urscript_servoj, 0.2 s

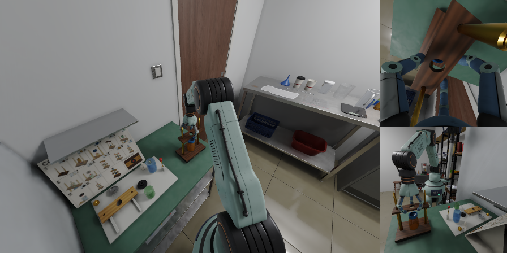R joints 28 41 80 4 54 -32, 524 -272 184, 1 2 -100, 100 4 1, 68, tips 0 -49 146, 34 20 145, -32 20 146. Torso joints 319. Base. Camera 32 154 781, 58 -51 -64, -66 -75 0
servoj([0.4873, 0.7219, 1.4007, 0.0673, 0.9512, -0.5622])
rq_move(133)
set_thumb([0.000, -0.049, 0.146])
set_index([0.034, 0.020, 0.145])
set_middle([-0.032, 0.020, 0.146])
set_torso([0.319])
set_base([0.000, 0.000, 0.0000])

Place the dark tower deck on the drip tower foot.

servoj([0.4861, 0.7432, 1.4113, 0.0684, 0.9169, -0.5638])
rq_move(160)
set_thumb([0.000, -0.035, 0.145])
set_index([0.033, 0.012, 0.144])
set_middle([-0.030, 0.010, 0.144])
